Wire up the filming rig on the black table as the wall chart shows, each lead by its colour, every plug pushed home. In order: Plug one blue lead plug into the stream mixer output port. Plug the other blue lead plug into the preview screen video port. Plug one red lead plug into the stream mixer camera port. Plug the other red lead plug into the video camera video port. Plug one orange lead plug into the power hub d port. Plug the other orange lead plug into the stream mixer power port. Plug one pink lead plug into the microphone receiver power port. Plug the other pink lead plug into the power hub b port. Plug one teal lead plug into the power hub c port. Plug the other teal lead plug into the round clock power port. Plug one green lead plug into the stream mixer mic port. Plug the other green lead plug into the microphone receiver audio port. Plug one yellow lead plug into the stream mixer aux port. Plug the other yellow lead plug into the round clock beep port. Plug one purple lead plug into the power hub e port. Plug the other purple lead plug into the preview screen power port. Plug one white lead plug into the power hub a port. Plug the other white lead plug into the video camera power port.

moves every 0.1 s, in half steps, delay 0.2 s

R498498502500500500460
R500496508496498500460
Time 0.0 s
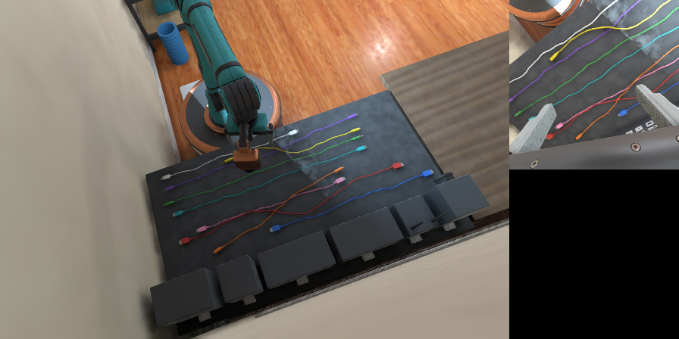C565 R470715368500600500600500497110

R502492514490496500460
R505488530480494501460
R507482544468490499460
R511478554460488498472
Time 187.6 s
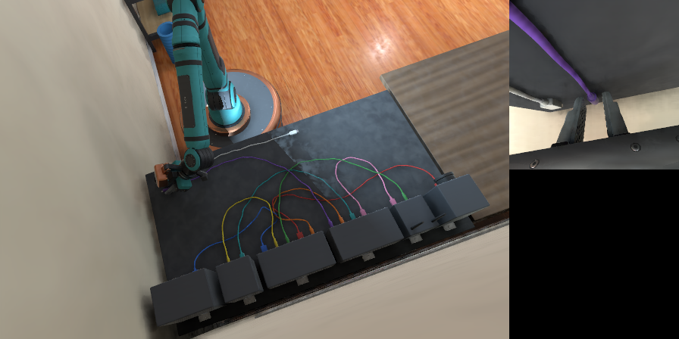C565 R378779353427564475533500406012

hold
R499496502
R499482502
R502466501
R508442490498494499500
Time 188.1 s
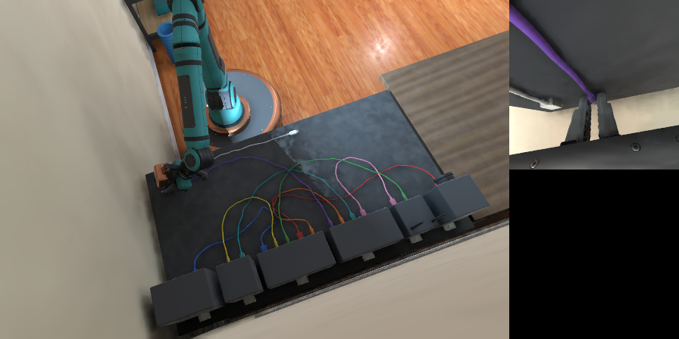C565 R378779353427564475533500406010

R514426478500486500500
R526428458500474500500
R536442441500464500500
R543468429498456499500
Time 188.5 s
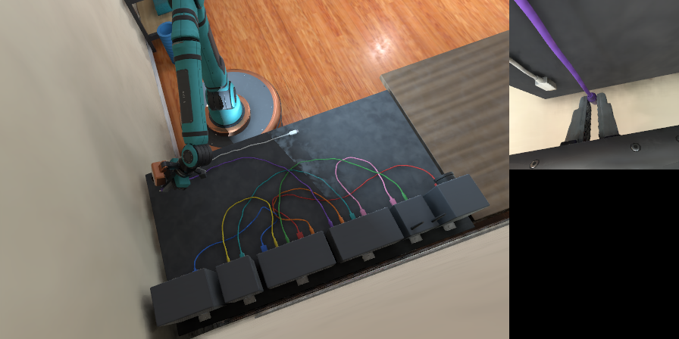C565 R381767348430564469542501409010

R545484426498452499500
R544494426498452499500
R545498429498452499500
R547498430498452499500
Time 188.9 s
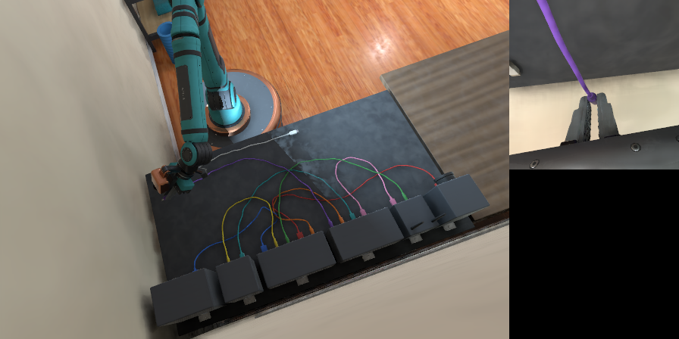C565 R388764336441564452564501423010

R548498430499450499500
R547496431499450499500
R548498433500452500500
R547498435500452500500
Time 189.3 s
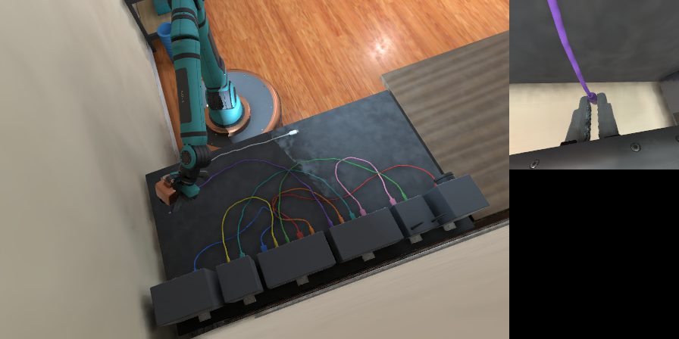C565 R395764326454564439580500440010

R547500436499452498500
R547498435499452498500
R547498436499452498500
R543498440497456499500
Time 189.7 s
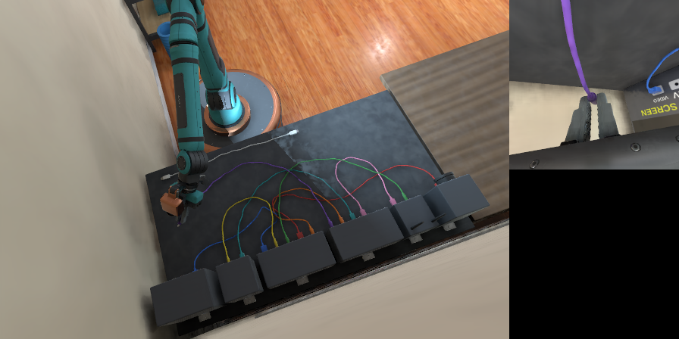C565 R404764313475565428594501467010

R540498446497460499500
R536496452498464499500
R533498455500466500500
R533498457500466500500
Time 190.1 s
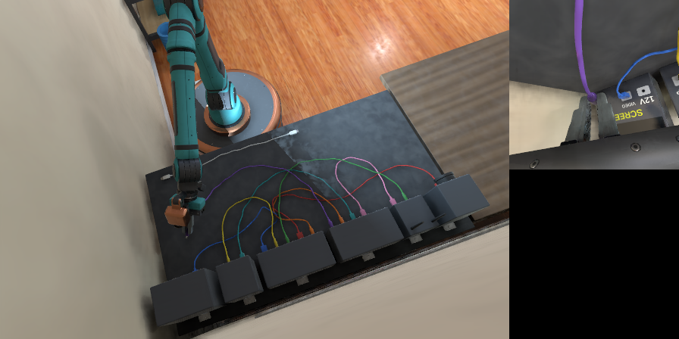C565 R410764305490565424599500487010

R534498455498466500500
R540502447498464500500
R545506439498462500500
R549514429500462500500
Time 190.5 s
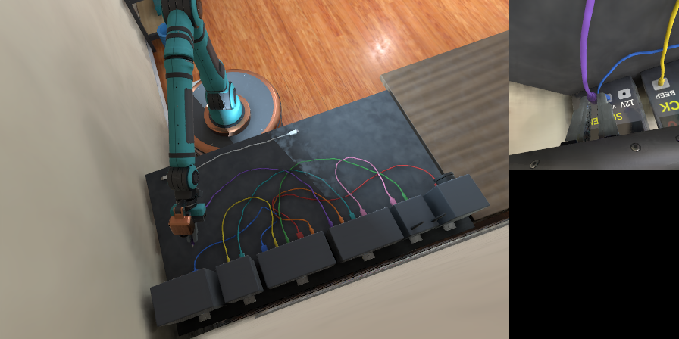C565 R415765297504565424600500506010

R549518423498462498500
R542518430498470498500
R533516446498476498500
R519508468
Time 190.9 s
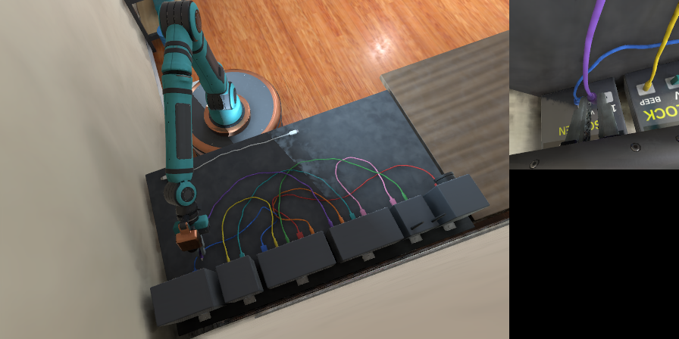C565 R423768285520565426596500526010

hold
hold
hold
hold
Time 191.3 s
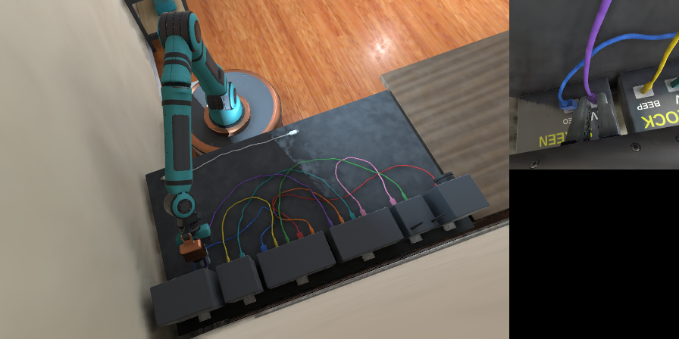C565 R425769281525564427595500532010

R503500499
R504504495
R505504491
R506504489
R506500489
R506498489
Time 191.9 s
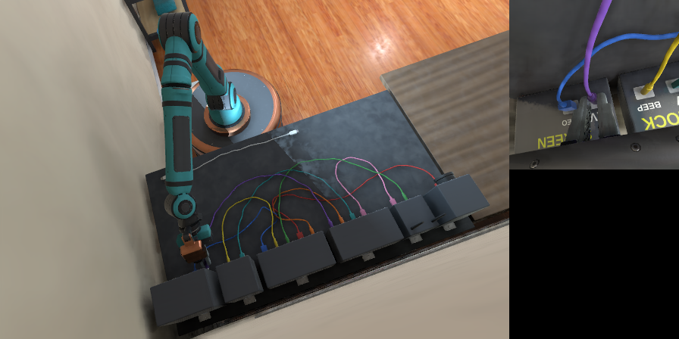C565 R426770280525564427595500532010

R504496489
R504496489
R504498489
R505498487
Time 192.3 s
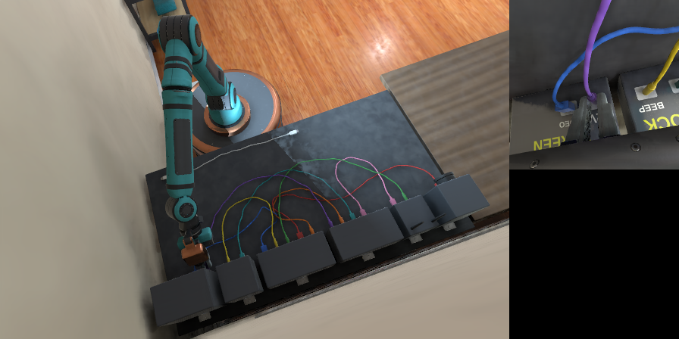C565 R427770277525564427595500532010

R505498485
R506498483
R506498481
hold
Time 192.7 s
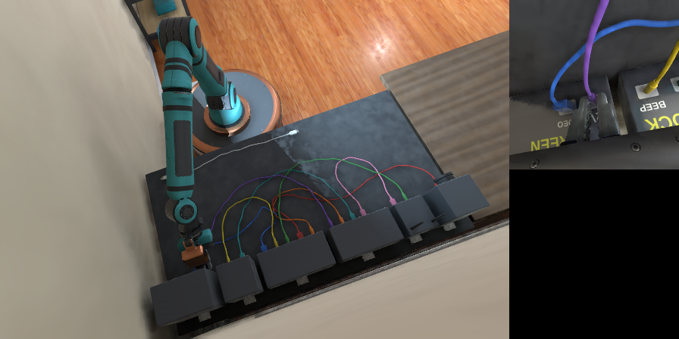C565 R427770276525565428595500532010

hold
R502498494
R501498498
R500498500
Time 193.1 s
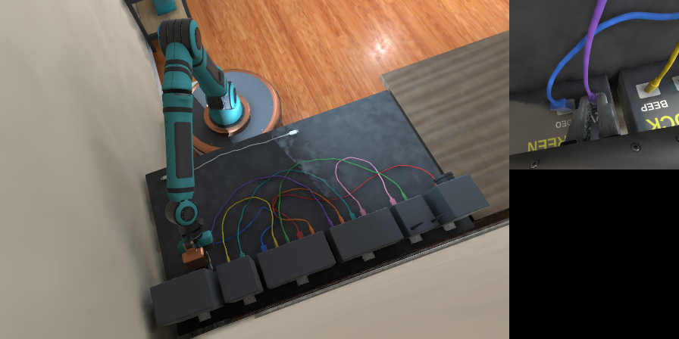C565 R427770275525565428595500532010

hold
hold
R499496502500500500500
hold
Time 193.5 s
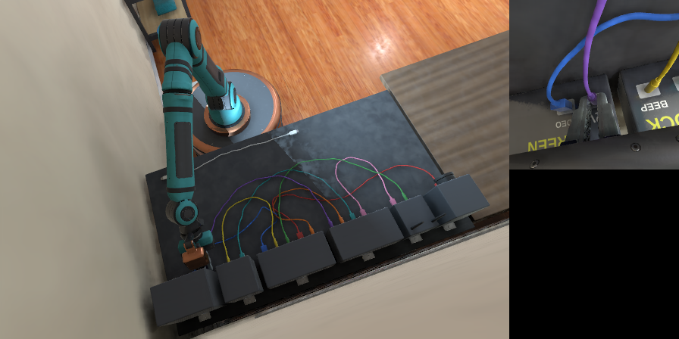C565 R427770275525565428595500532010

hold
hold
R501496503500500500518
hold
hold
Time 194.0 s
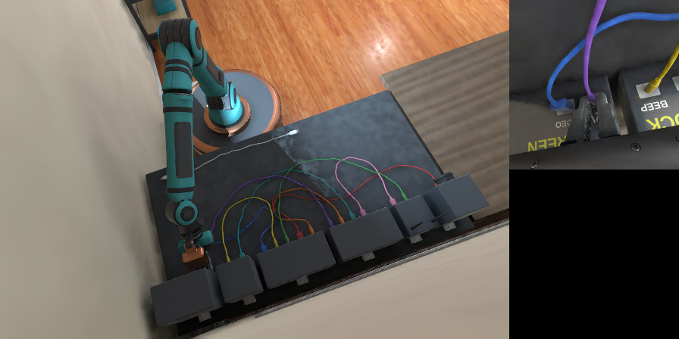C565 R427770275525565428595500532016

R499498502
hold
R497484508498500499500
R494466517
R487448532497504501500
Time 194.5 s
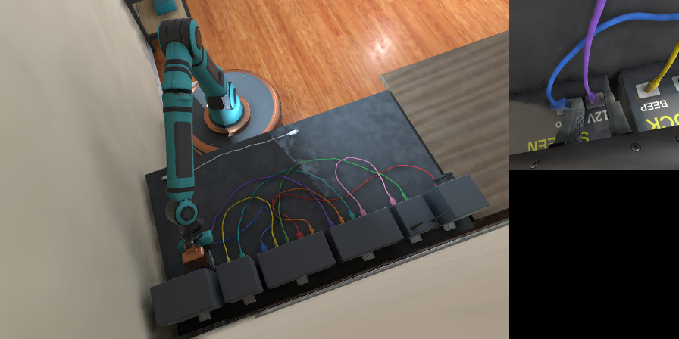C565 R427770275525565428595500532028

R482438547499512502500
R471444573499524502500
R460456599500534500500
R453474616500540500500
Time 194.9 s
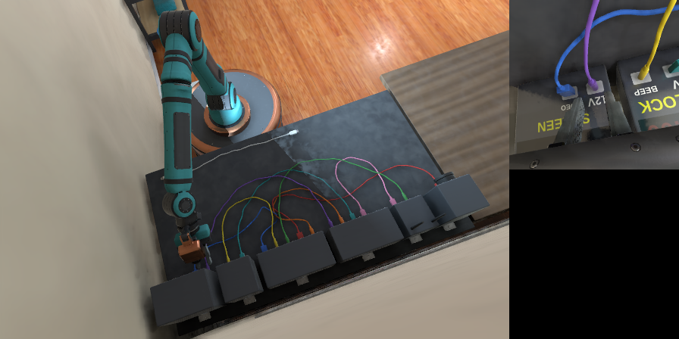C565 R425762282520564426596500527028

R451484616500542500500
R453494612500540500500
R455498608500540500500
R453500608500538500500
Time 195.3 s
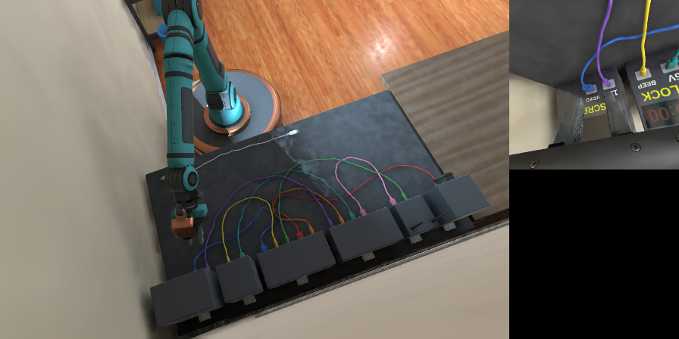C565 R416758303502564423600500502028

R453498612500540502500
R450498621500542502500
R447498629500546502500
R443498636500550500500
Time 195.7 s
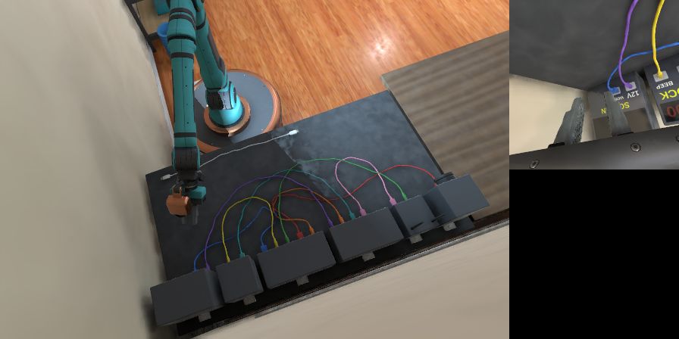C565 R409758319487564424598500482028

R442498640502550500500
R441498643503552501500
R442498646503550501500
R442498646501552502500
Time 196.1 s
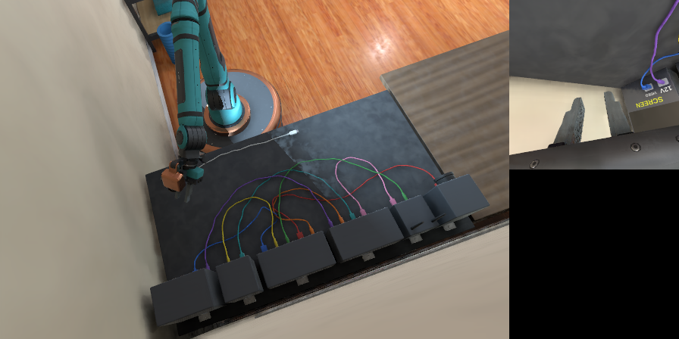C565 R399758344464564432588499453028

R446498642501550502500
R450496630501546502500
R458494609501538502500
R468494582503528500500
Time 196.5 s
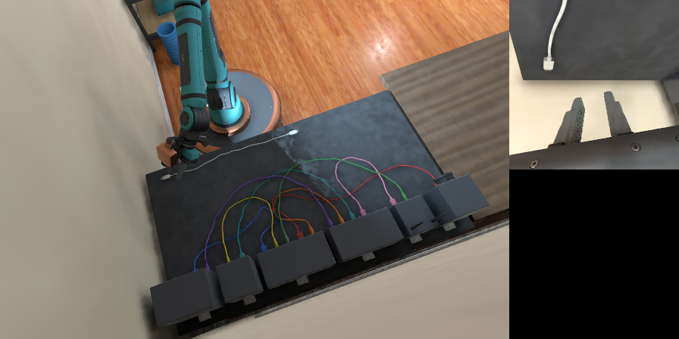C565 R391758364449564442575499433028

R481496552503518500500
R491498527
hold
hold
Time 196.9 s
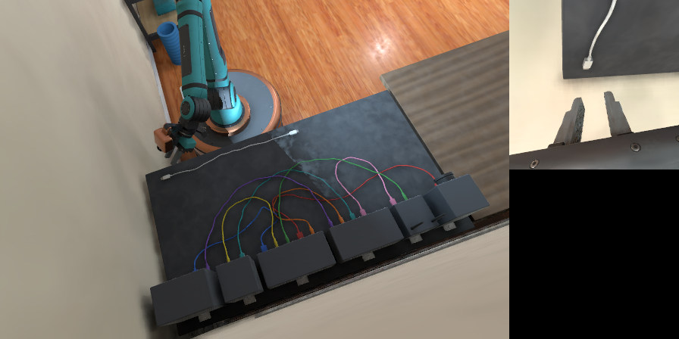C565 R387758375442564450566500424028

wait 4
R500500503
hold
hold
hold
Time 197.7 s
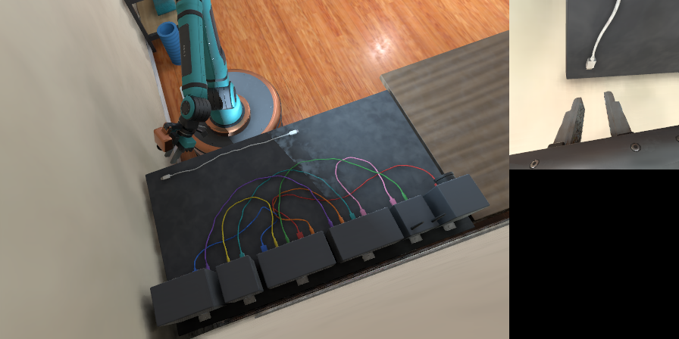C565 R387758375442564450565500424028

R489510491500508500500
R476524476500518500500
R460546461500530500500
R452564454500538500500
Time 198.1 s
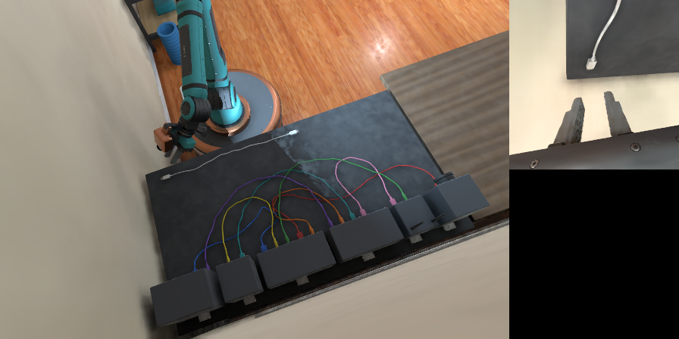C565 R386759374440564452562500422028

R454572461499544502500
R464572472499544502500
R477562485499536502500
R487552494500526500500
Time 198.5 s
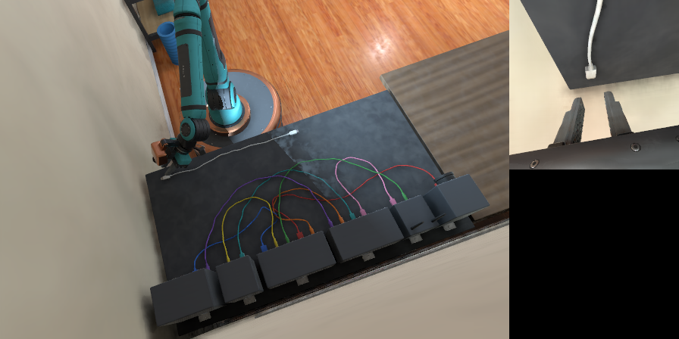C565 R378771367431564467543500410028

R496536500500514500500
R499524502
hold
R499504502
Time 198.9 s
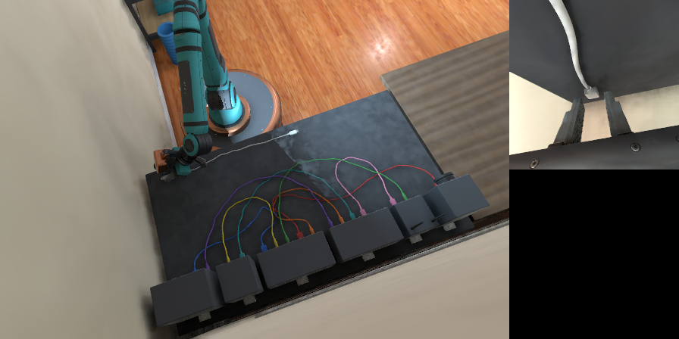C565 R377778366428564475532500405028

hold
hold
R501498503500500500472
hold
hold
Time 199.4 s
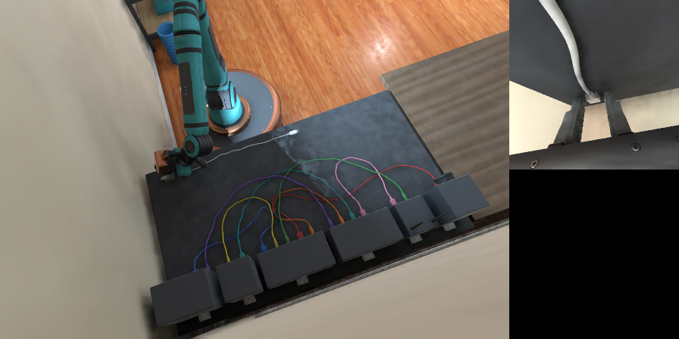C565 R377779366428564475532500405028

R500498500
R500496500
R500484500
R502466501
R518440498500496500500
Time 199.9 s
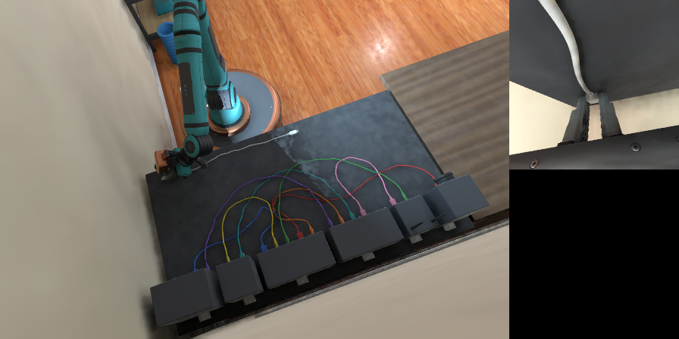C565 R377779366428564475532500405015

R541424493500490500500
R577426486500482500500
R607442479500474500500
R628466475500470500500
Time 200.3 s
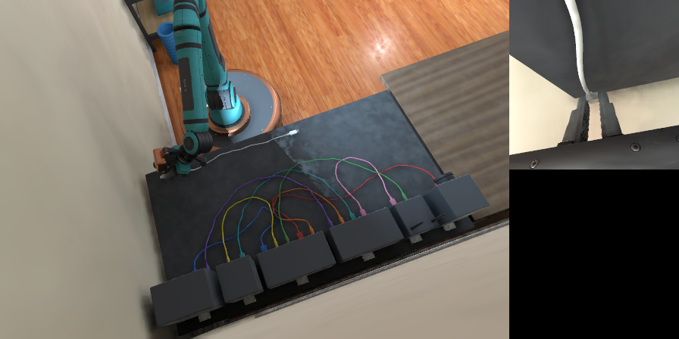C565 R380770365428564473535500406015

R636484472500466500500
R639494475498466499500
R640500474498466499500
R640500475499466497500
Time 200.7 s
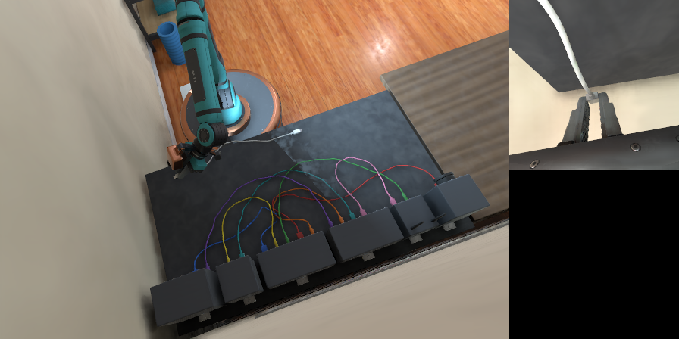C565 R401764361433564462550501413015

R639500476501466498500
R640500477501466498500
R641500477500466500500
R640500476499466499500
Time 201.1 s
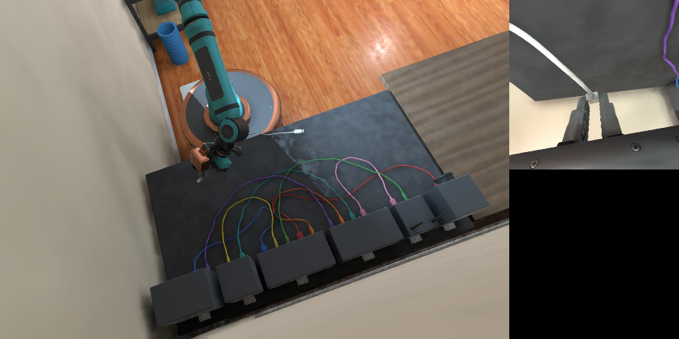C565 R424764357442564450565501424015

R641500477499466499500
R641500480500464497500
R641500479500464497500
R640498480502466499500
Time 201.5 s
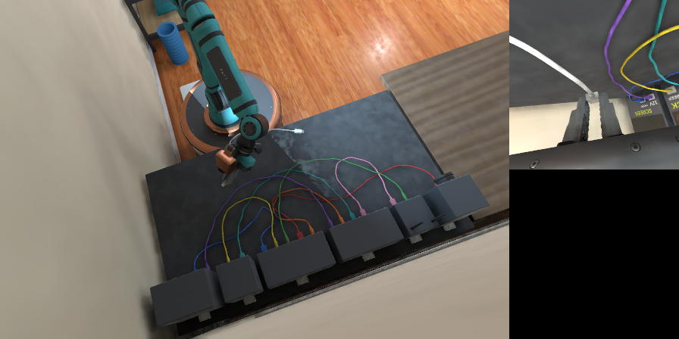C565 R447764353452564440578501438015

R641498480499466498500
R640500481500466500500
R642500480499466498500
R642500481501466497500
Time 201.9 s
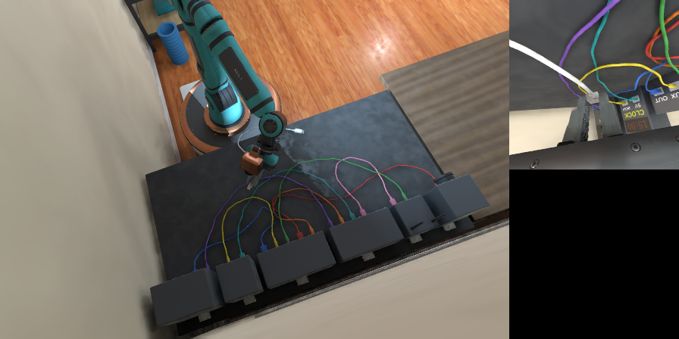C565 R471764350464564432589501454015

R641500479499466498500
R640500480499464498500
R641498480499464498500
R640498481499464498500
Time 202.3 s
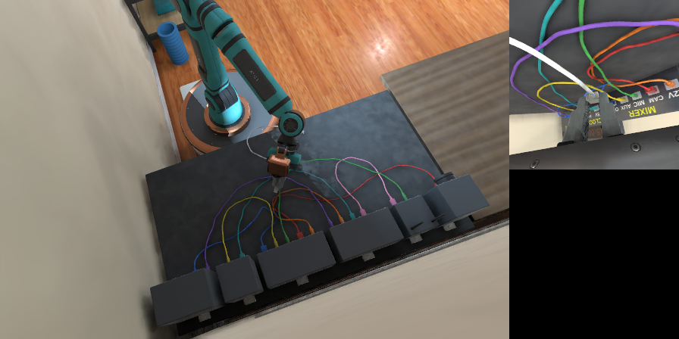C565 R494764346478564427596501472015

R641498480500466498500
R643500481500466498500
R643500482500466498500
R641498481500466500500
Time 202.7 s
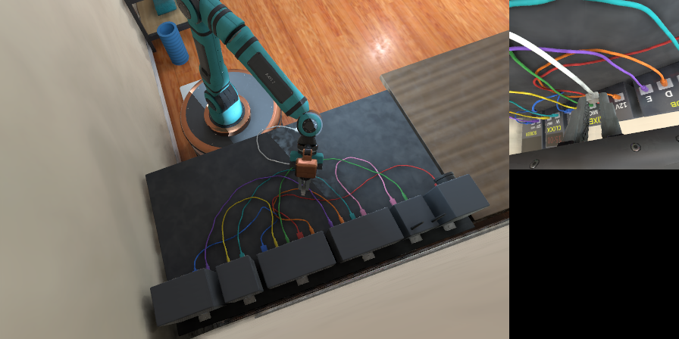C565 R517764343493564424600501491015

R642498479500466500500
R645502474500464498500
R645510467500466498500
R638518461500468498500
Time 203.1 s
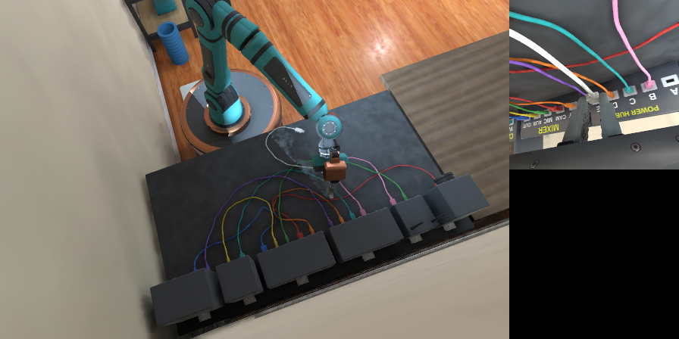C565 R541764339507565424600501510015

R625522457498472498500
R597522460498478498500
R566516468499484498500
R535510481
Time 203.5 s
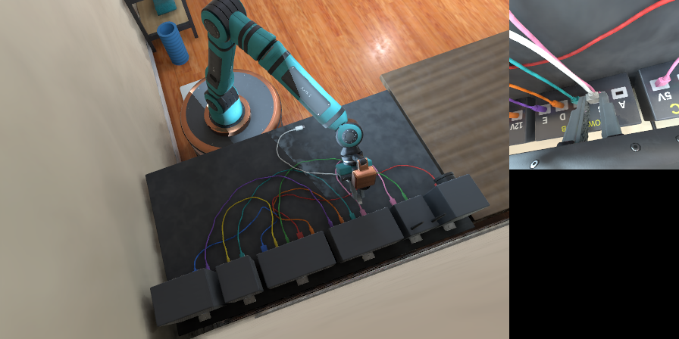C565 R563767333520565426596501527015

R514502490
hold
hold
hold
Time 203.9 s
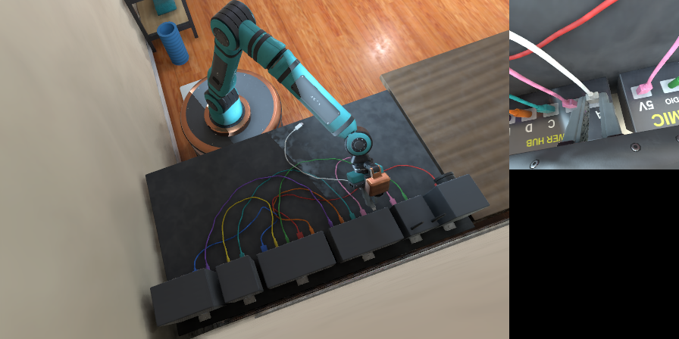C565 R570769329524564427595500532015

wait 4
R497496503
hold
hold
R498498499
R499500496
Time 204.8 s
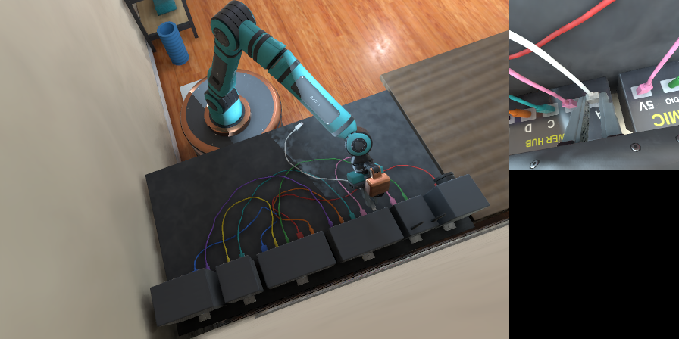C565 R570769329524564427595500532015

R500502494
R503500492
R503498491
R504496489
R502496488
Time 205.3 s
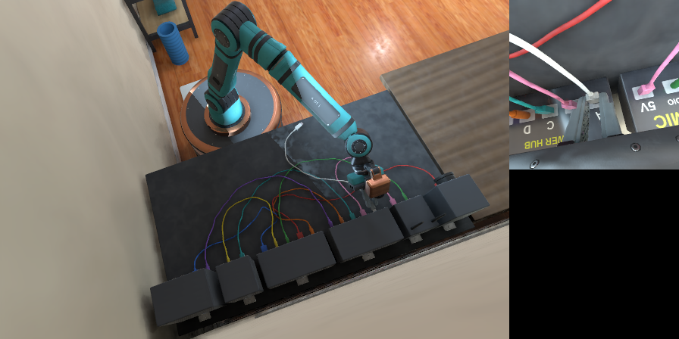C565 R570770328524564427595500532015

R502496488
R504496489
R503496486
R503496484
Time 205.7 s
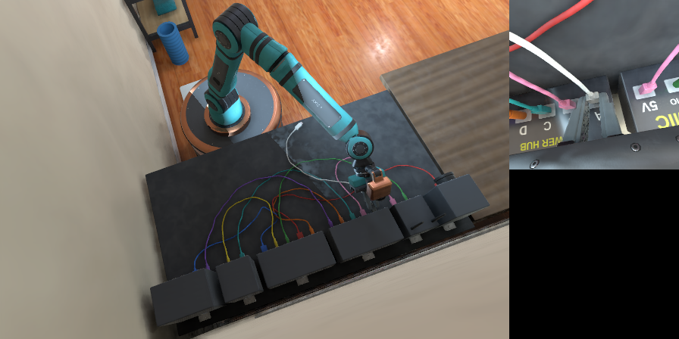C565 R571770326525565428595500532015

R504496482
R504496482
hold
R500496494
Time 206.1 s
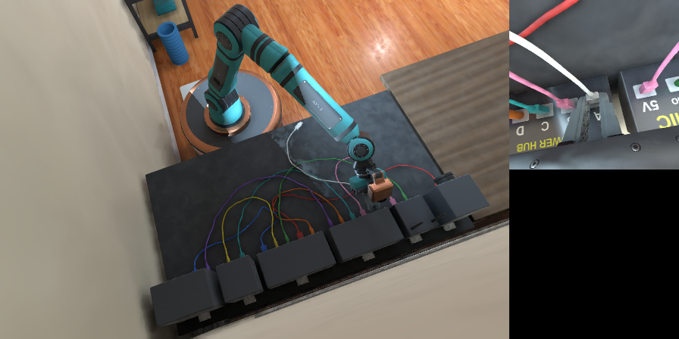C565 R572770325524565428595500532015

R499496497
R498496499
hold
R498496499
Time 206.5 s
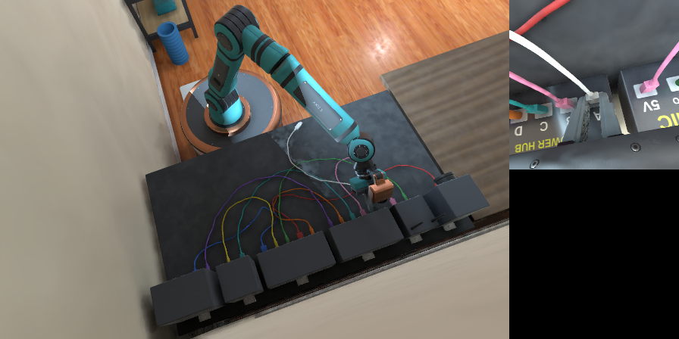C565 R572770325525565428595500532015

hold
hold
R497496501500500500500
hold
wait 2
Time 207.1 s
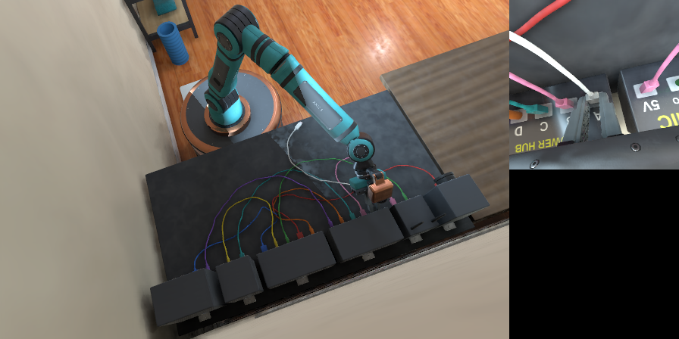C565 R572770325525565428595500532015

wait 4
R499496502500500500513
hold
hold
hold
R497494503
